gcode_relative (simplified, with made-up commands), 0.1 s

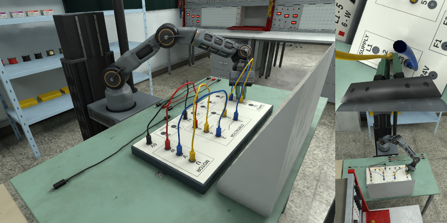R 597 238 58, 30 -52 -80, -87 -50 0, 12. Base. Camera 906 -589 431, -59 66 -46, 76 64 -5

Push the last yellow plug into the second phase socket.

G91 G1 X0.0 Y0.0 Z0.0 A0.0 B0.0 C0.0 S21.9
